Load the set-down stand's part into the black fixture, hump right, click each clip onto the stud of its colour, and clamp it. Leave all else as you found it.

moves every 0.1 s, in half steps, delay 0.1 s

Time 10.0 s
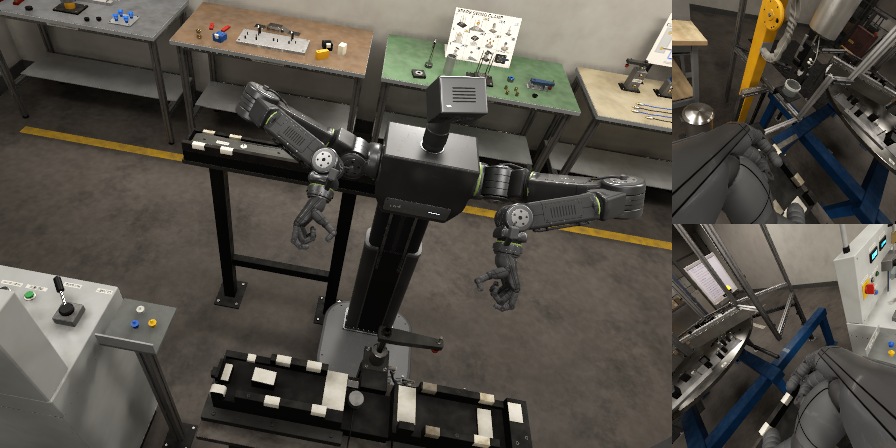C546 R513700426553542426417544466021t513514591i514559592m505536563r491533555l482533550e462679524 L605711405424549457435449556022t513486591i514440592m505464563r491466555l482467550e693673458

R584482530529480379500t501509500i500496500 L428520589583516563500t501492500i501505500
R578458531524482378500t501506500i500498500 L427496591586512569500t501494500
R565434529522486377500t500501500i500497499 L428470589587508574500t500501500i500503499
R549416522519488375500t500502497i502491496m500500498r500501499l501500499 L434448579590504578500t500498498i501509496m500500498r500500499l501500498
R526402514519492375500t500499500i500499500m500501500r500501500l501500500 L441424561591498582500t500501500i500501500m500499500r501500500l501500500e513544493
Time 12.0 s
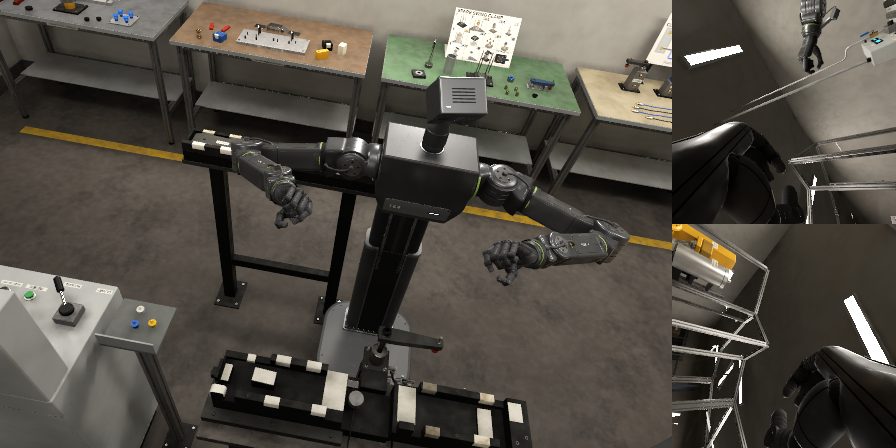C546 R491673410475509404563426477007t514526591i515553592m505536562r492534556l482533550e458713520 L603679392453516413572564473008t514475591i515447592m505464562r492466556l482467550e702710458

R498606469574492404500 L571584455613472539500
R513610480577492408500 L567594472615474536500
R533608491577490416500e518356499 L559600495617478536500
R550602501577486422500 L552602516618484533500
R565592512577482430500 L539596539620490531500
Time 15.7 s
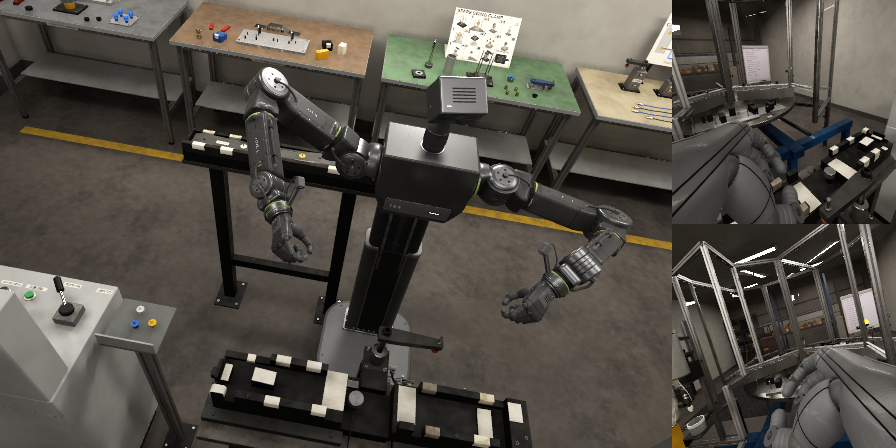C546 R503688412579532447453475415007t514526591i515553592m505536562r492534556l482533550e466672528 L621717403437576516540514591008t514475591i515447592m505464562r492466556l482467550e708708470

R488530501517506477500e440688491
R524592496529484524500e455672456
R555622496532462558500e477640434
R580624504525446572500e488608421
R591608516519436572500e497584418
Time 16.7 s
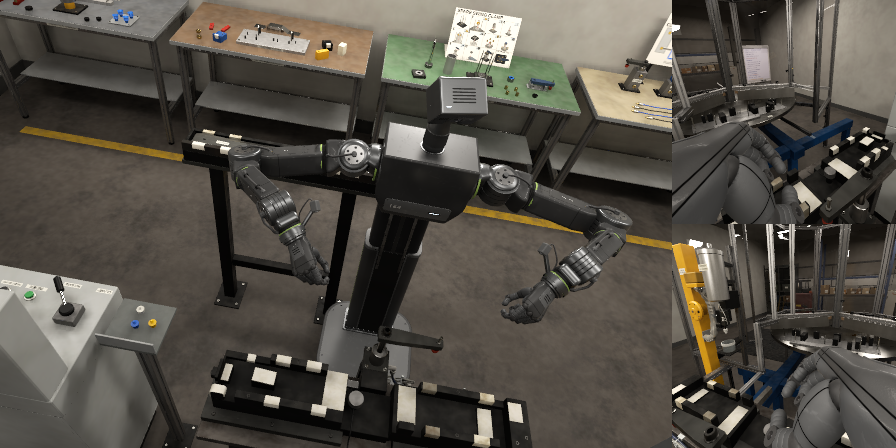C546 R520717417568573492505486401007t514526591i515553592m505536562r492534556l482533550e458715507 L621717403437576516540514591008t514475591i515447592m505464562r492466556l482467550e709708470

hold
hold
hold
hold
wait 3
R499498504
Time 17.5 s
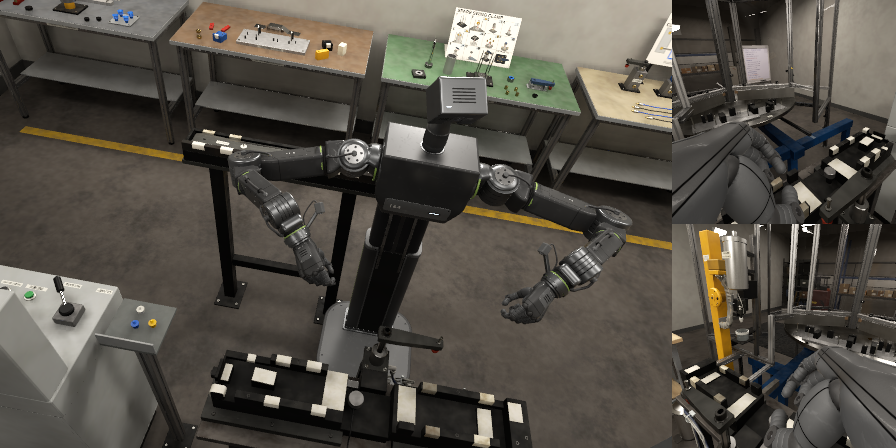C546 R521718418565576496510486402007t514526591i515553592m505536562r492534556l482533550e458715506 L621717403437576516540514591008t514475591i515447592m505464562r492466556l482467550e709708470

hold
hold
R501498504
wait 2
B501500497
B504498488
B509495474
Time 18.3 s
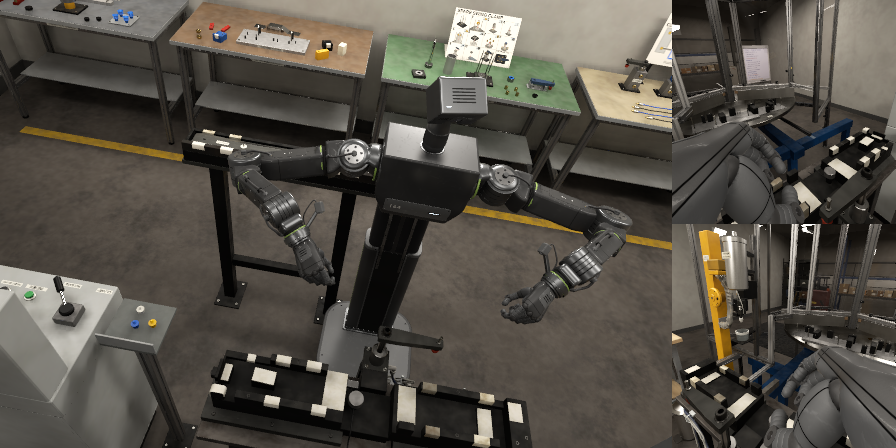C546 R521718419565576496510486401007t514526591i515553592m505536562r492534556l482533550e458715507 L620717403437576516540514590008t514475591i515447592m505464562r492466556l482467550e707708467

B514492459
B519489446
B522487437
B524486430
B525485425
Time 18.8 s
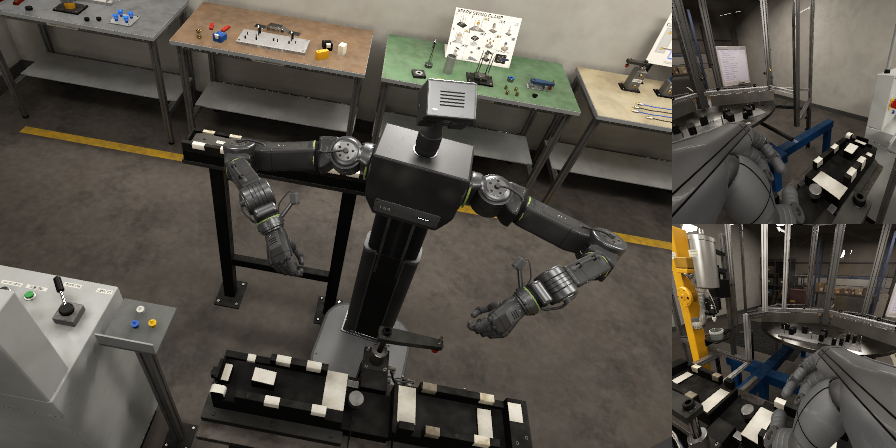C546 R499718423563576486494486401007t514526591i515553592m505536562r492534556l482533550e451715520 L595717392440576526554514583008t514475591i515447592m505464562r492466556l482467550e692708444

B525485424
B524485427
B523487434
B520489442
B516491453
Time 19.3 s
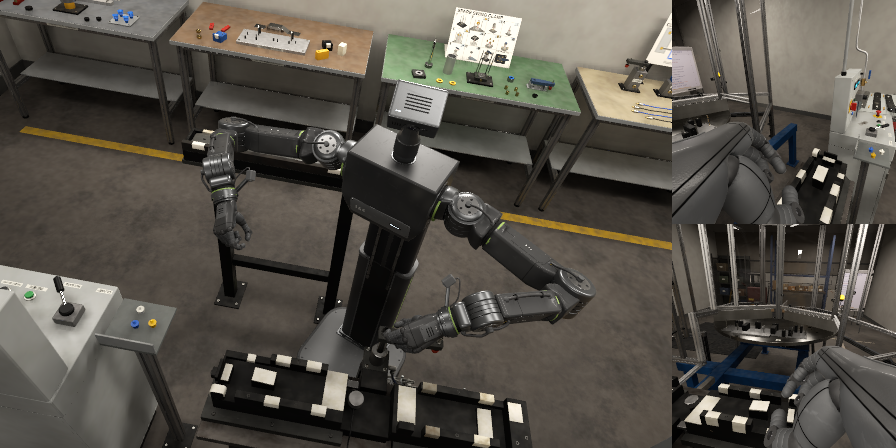C546 R462718442557576468466486407007t514526591i515553592m505536562r492534556l482533550e444715550 L545717385450576542575514564008t514475591i515447592m505464562r492466556l482467550e650708404

B511493467
B506496482
B503499491
B504499487
B508498473
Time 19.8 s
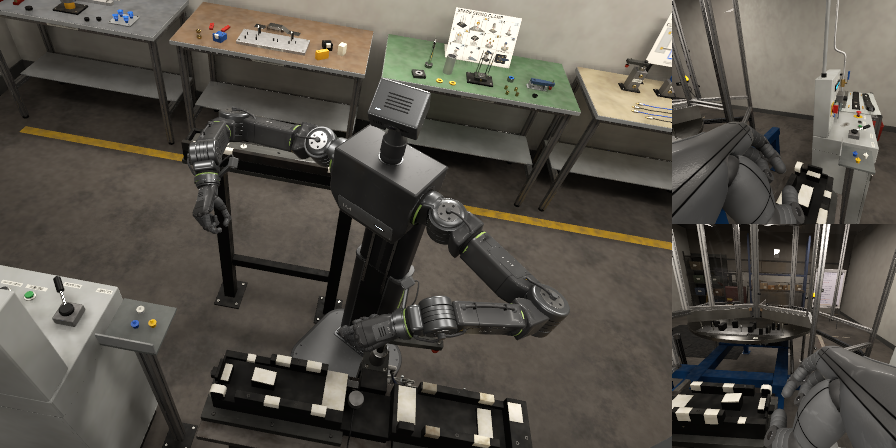C546 R452718450554576463458486410007t514526591i515553592m505536562r492534556l482533550e444715558 L530717386454576546581514557008t514475591i515447592m505464562r492466556l482467550e638708397

B512496458
B516495445
B519494436
B521493429
B521492426
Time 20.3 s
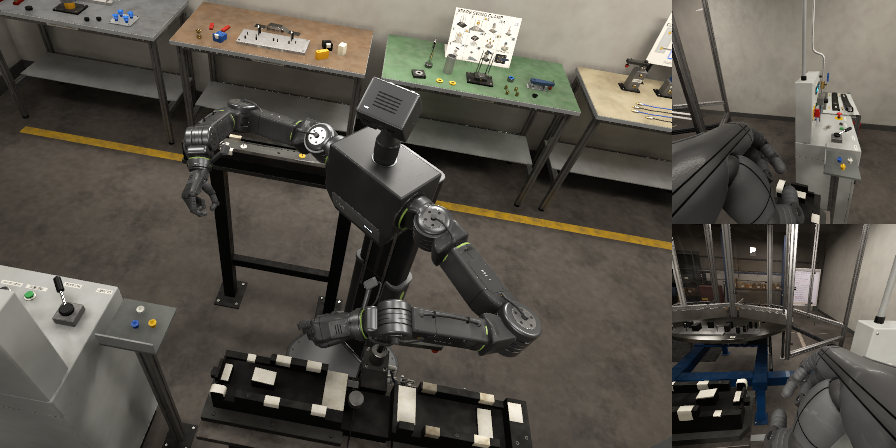C546 R436718467546576454442486420007t514526591i515553592m505536562r492534556l482533550e448715577 L501717389463576554590514542008t514475591i515447592m505464562r492466556l482467550e606708380

B521492425
B520493428
B518494435
B516495444
B513496456
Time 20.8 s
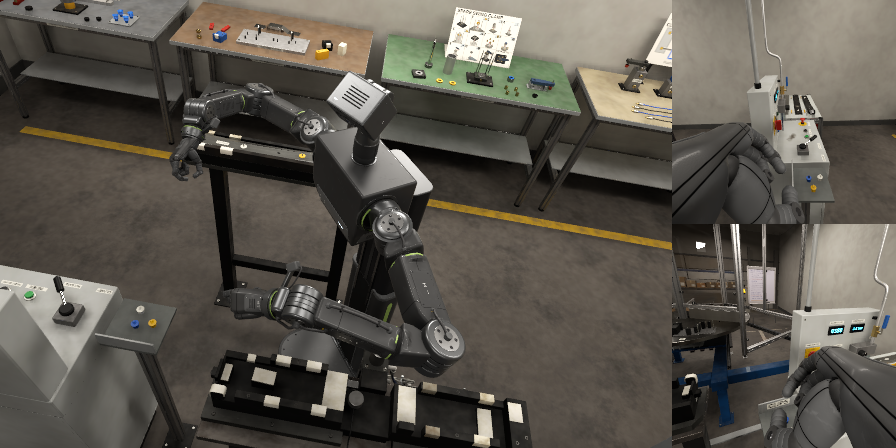C546 R420718497533576444424486437007t514526591i515553592m505536562r492534556l482533550e460715599 L463717406478576561598514517008t514475591i515447592m505464562r492466556l482467550e564708369

B509497470
L506498500500500500500 B504499485
L508498500 B502500491
B504500485
B508499471
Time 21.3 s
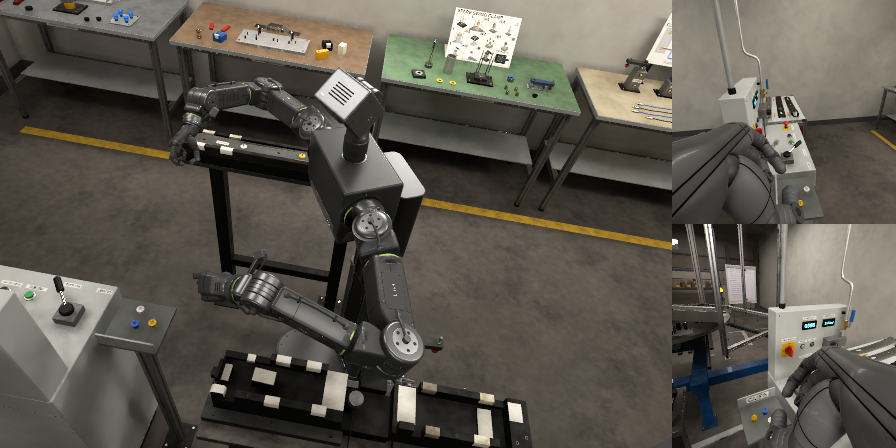C546 R418718507528576441419486444007t514526591i515553592m505536562r492534556l482533550e465715605 L452717413484576563599514509008t514475591i515447592m505464562r492466556l482467550e551708367

B512499457
B515499445
B517499436
B519498429
B520498425
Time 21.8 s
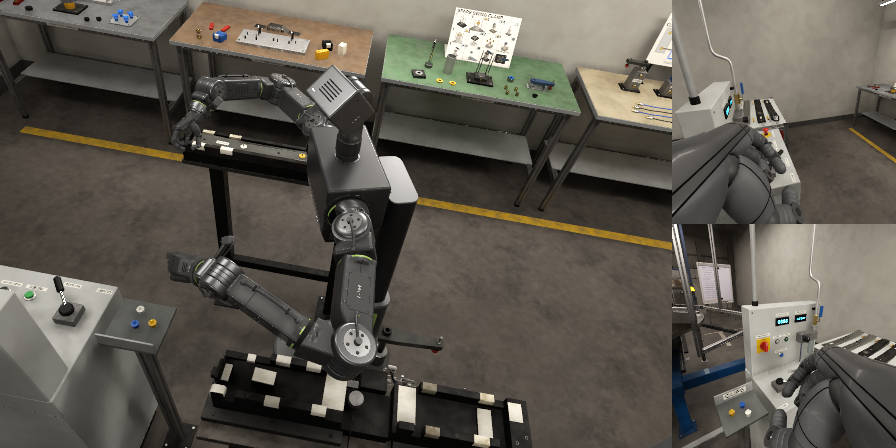C546 R413718528517576437409486460007t514526591i515553592m505536562r492534556l482533550e480715617 L430718429496576565599514490008t514475591i515447592m505464562r492466556l482467550e516708367

B520498424
B519498426
B518498431
B516499438
B514499448
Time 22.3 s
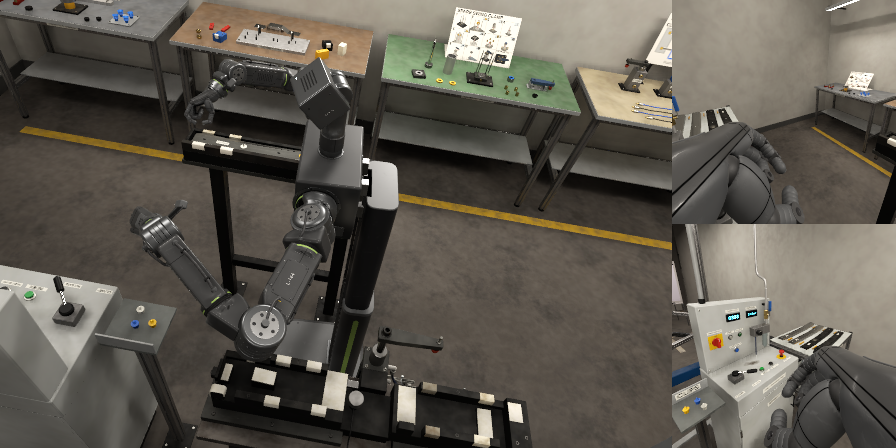C546 R416718560499576435402486485007t514526591i515553592m505536562r492534556l482533550e503715628 L406717460513576564592514464008t514475591i515447592m505464562r492466556l482467550e473708377

B511499460
B507499474
B503500488
B502501492
B503502485
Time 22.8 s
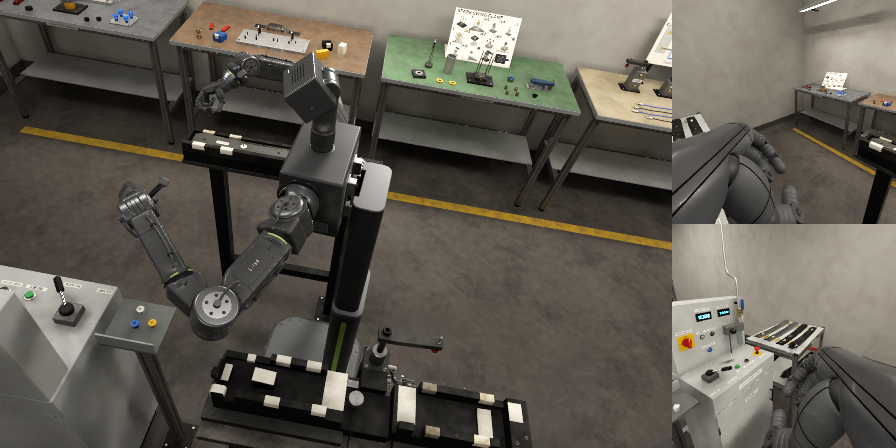C546 R419718573492576435401486496007t514526591i515553592m505536562r492534556l482533550e512715630 L399717475520576562588514455008t514475591i515447592m505464562r492466556l482467550e459708383

B506503472
B510505460
B513506450
B515506440
B517507432
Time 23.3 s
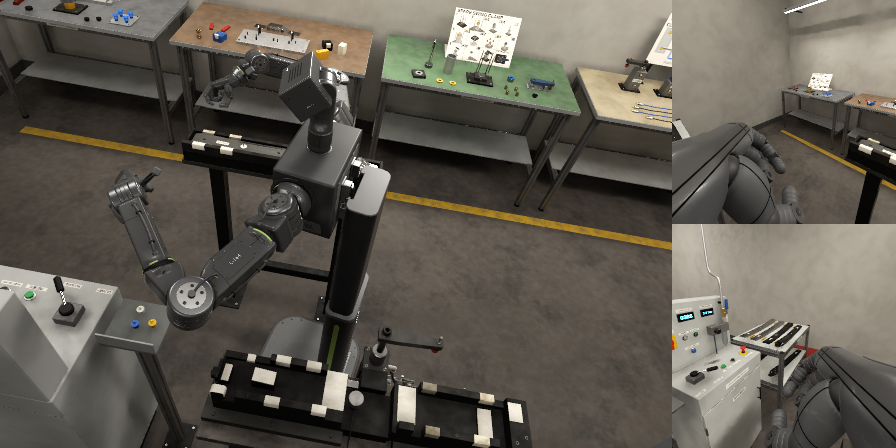C546 R425718585483576437401486509007t514526591i515553592m505536562r492534556l482533550e526715629 L391717490528576559581514443008t514475591i515447592m505464562r492466556l482467550e436708393

B518508426
B519508423
B519508421
B520508421
B519508423
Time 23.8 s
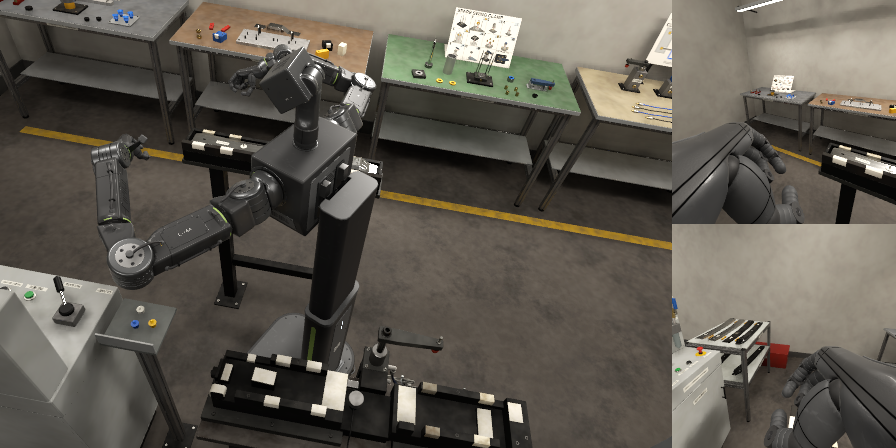C546 R442718607467576444408486536007t514526591i515553592m505536562r492534556l482533550e552715622 L384717525543576549562514423008t514475591i515447592m505464562r492466556l482467550e399708420

B518507428
B516507434
B514506442
B512505452
B509504463
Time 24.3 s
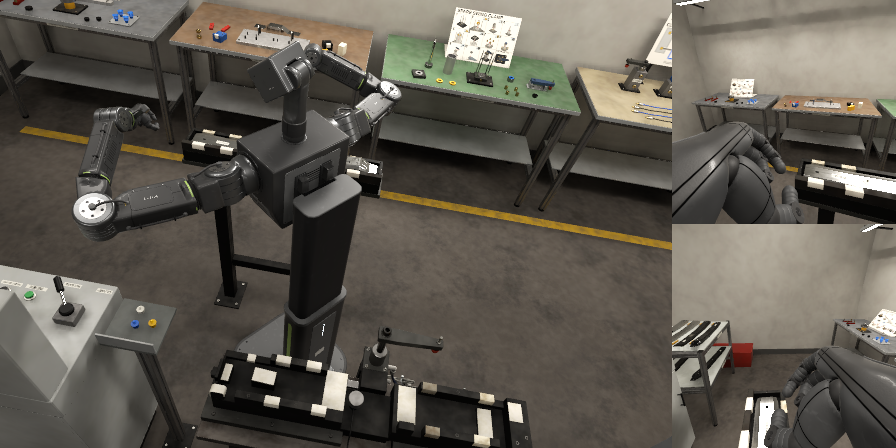C546 R462718623454576454419486557007t514526591i515553592m505536562r492534556l482533550e570715611 L385717557554576537542514410008t514475591i515447592m505464562r492466556l482467550e376708450

B506503475
B503501487
B501501493
B501503488
B502506477
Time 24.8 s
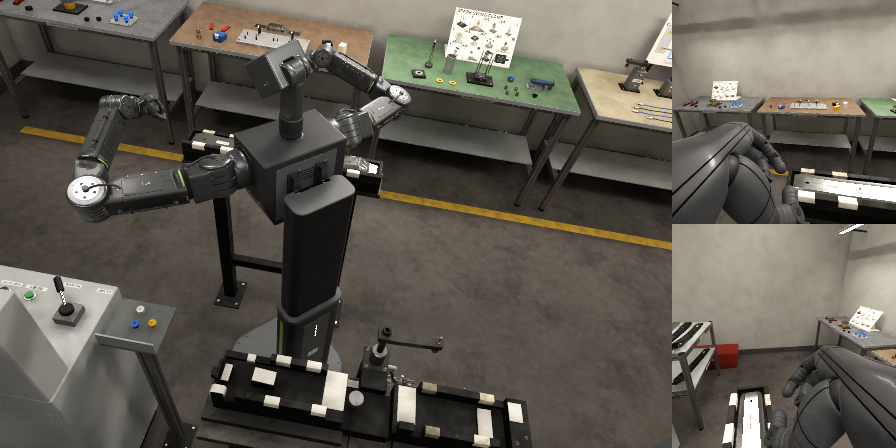C546 R468718626451576457423486563007t514526591i515553592m505536562r492534556l482533550e575715607 L387717566556576533536514408008t514475591i515447592m505464562r492466556l482467550e371708458

B503509464
B504512454
B505515444
B506517436
B507518429
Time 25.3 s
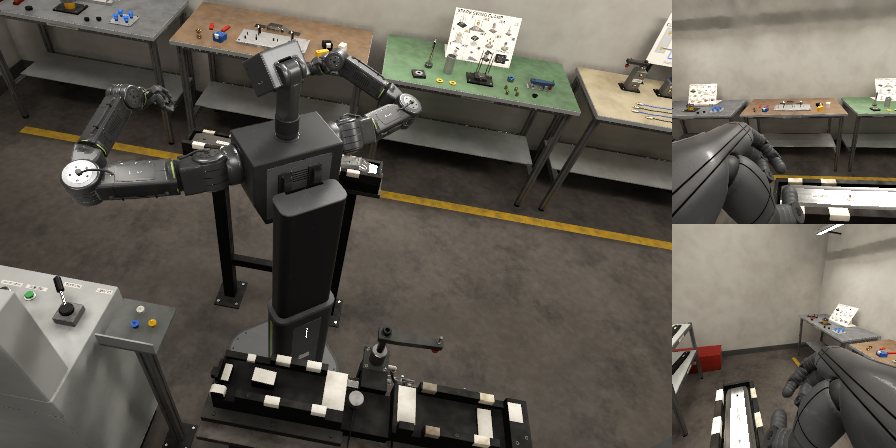C546 R482718627445576465434486574007t514526591i515553592m505536562r492534556l482533550e585715590 L392717581561576524520514403008t514475591i515447592m505464562r492466556l482467550e358708479

B508519424
B508520421
B508520420
B508520420
B508519422
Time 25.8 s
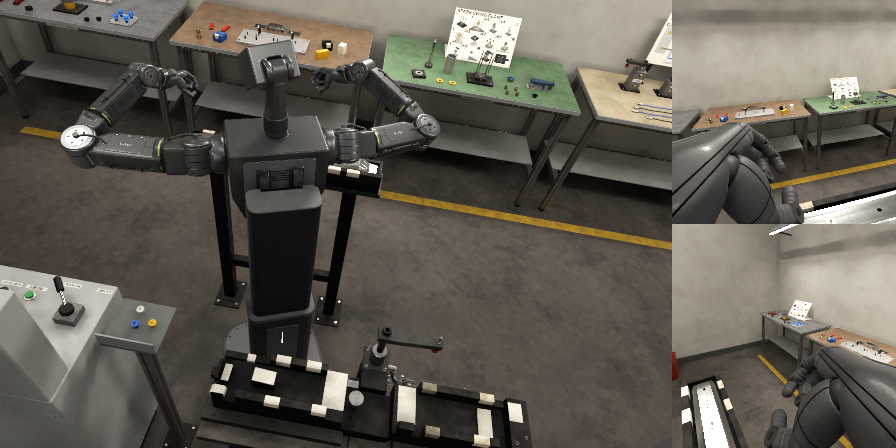C546 R507718624437576482458486590007t514526591i515553592m505536562r492534556l482533550e596715559 L408717605565576506492514401008t514475591i515447592m505464562r492466556l482467550e347708518

B507518426
B506517432
B506516440
B505513449
B504510459
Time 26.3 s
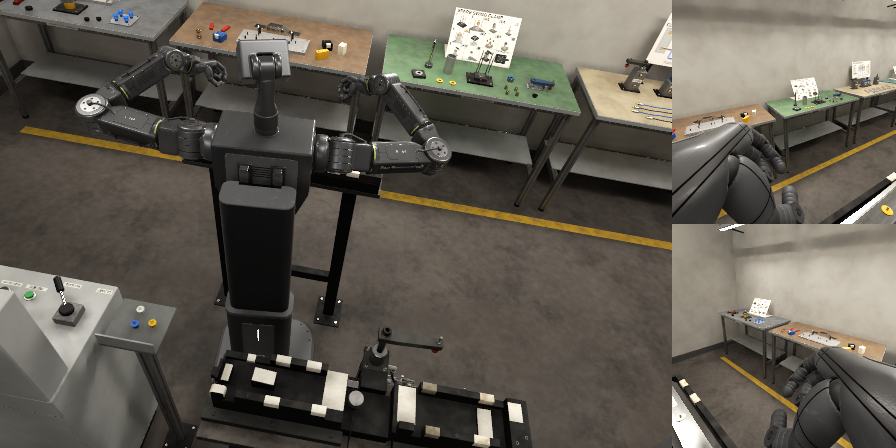C546 R527718615435576498481486597007t514526591i515553592m505536562r492534556l482533550e597715531 L427717622564576489468514406008t514475591i515447592m505464562r492466556l482467550e346708551

B502508469
B501505481
hold
hold
hold
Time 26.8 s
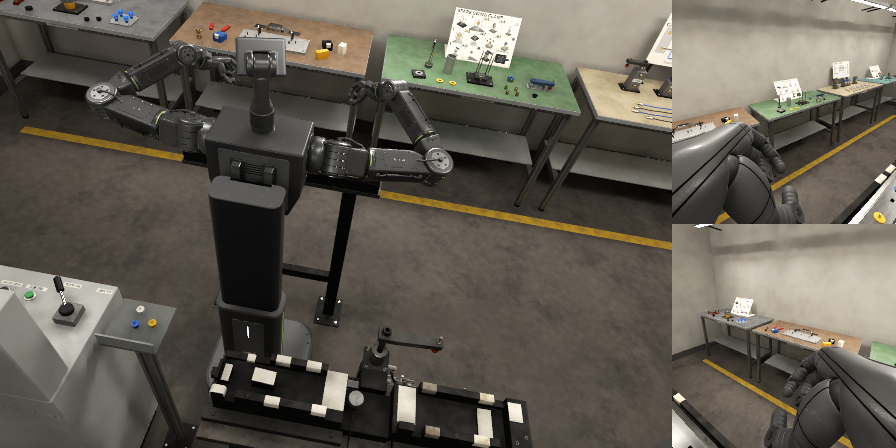C546 R533718611435576504489486598007t514526591i515553592m505536562r492534556l482533550e597715524 L434717626563576484461514409008t514475591i515447592m505464562r492466556l482467550e347708559

hold
hold
hold
hold
hold
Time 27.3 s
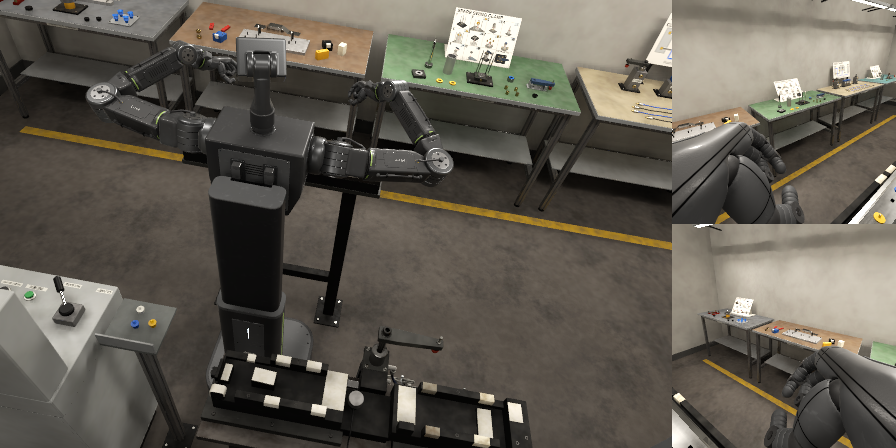C546 R533718612435576503489486598007t514526591i515553592m505536562r492534556l482533550e597715524 L434717626563576484461514409008t514475591i515447592m505464562r492466556l482467550e347708559

R499500496 L501500496
R499508496501498496500 L501508496503504503500
R497518497502494491500 L501520496506508507500
R493536496504488484500 L503540495509516512500
R488554495505482478500 L507558494513524519500
R488568493506478474500 L508572492516530523500
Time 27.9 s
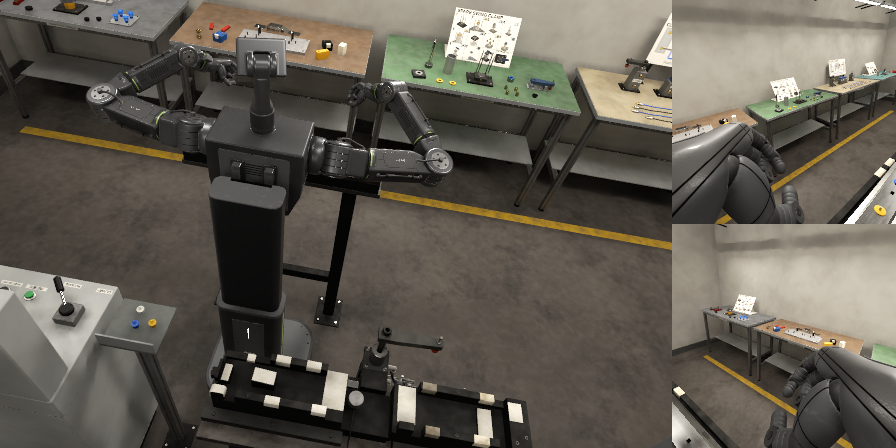C546 R533722611439579502484485598007t514526591i515553592m505536562r492534556l482533550e597717525 L434722625559579484455515412008t514475591i515447592m505464562r492466556l482467550e347709560

R488574493507476469500 L508580492519532526500
R485574491508476469500 L508582490519534526500
R485574489508476469500 L507582488519534526500
R485574489508476469500 L507582488519534526500
R485576489507476469500 L510582489519534526500
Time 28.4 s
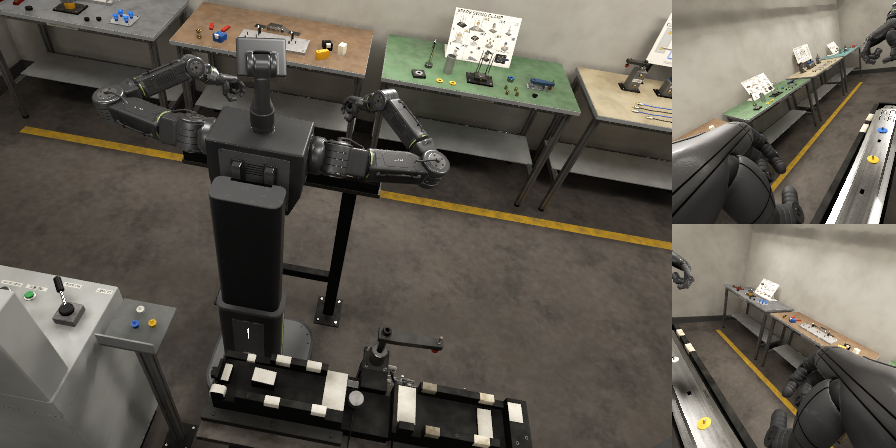C546 R531736610456590498466486593007t514526591i515553592m505536562r492534556l482533550e596720527 L435738624541590483434516426008t514475591i515447592m505464562r492466556l482467550e349713563

R485576491507476469500 L510584489520532528500
R485576491507476469500 L510584489520532528500
R485576491508476467500 L507584488519532526500
R483576490508476467500 L507582488519534526500e516520521
R483576490508478469500 L507582488519532526500
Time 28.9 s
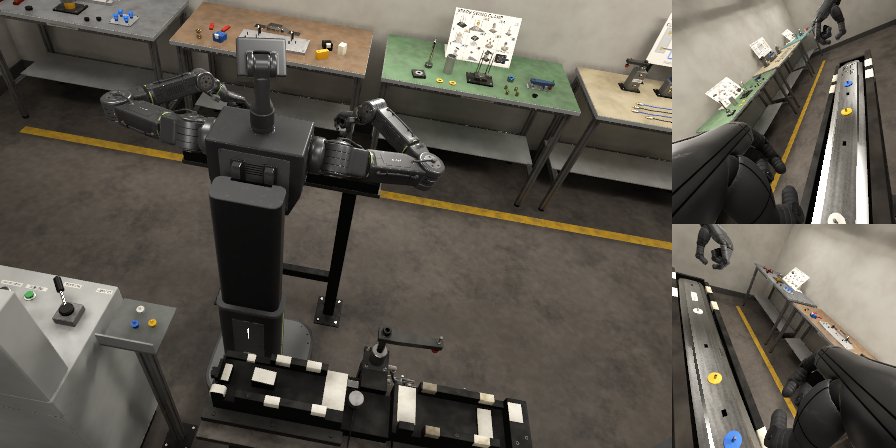C546 R528755609481598497445492583007t514526591i515553592m505536562r492534556l482533550e593727532 L436758622517598490415509449008t514475591i515447592m505464562r492466556l482467550e352719568

R485576491507478471500 L508582490519530524500
R490576492507482478500 L506582490515524519500
R492574494504488484500 L506576492512518513500
R497560495502494491500 L502562493506510509500
R499542496 L501542496
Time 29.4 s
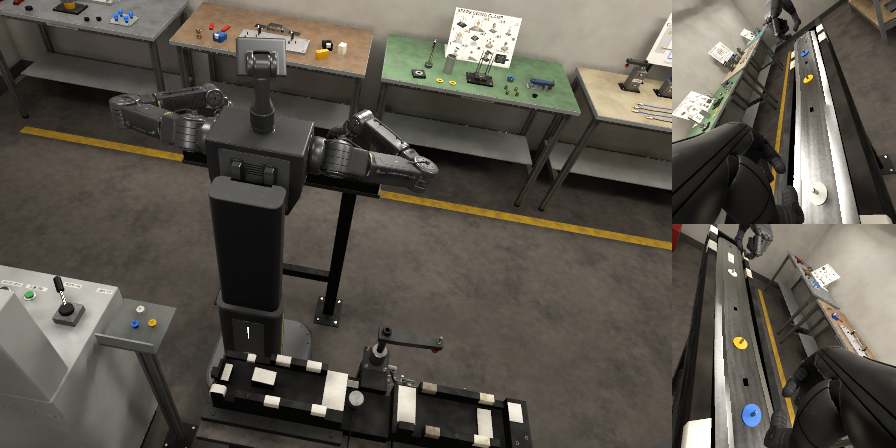C546 R526770608498600500434499575007t514526591i515553592m505536562r492534556l482533550e591732534 L437774621502600499406501466008t514475591i515447592m505464562r492466556l482467550e355723570

R499522496 L499524496
hold
hold
R499500498
hold
hold
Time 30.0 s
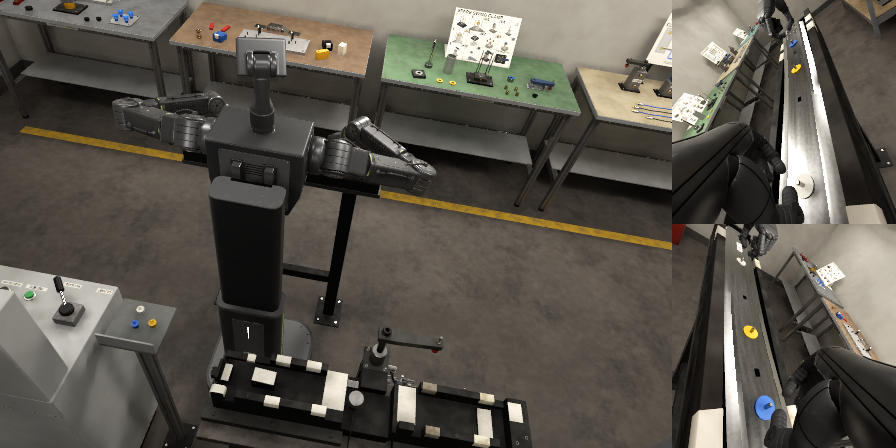C546 R526776608500600500434500575007t514526591i515553592m505536562r492534556l482533550e590734533 L437780621500600500405500468008t514475591i515447592m505464562r492466556l482467550e356725571

R499504498 L501502498
R498508501 L501506498
R494514502 L503514497
R492520502502498499500t500502500i500498500 L503520497t500497500i500502500
R494524502t501504498i501496498m500500499r500500499l500500499 L503524497t501495498i501504498r500500499l500500499
R498524499t500502500i500498500m500501500l500499500 L501524498t500498500i500502500r500500499l500501500
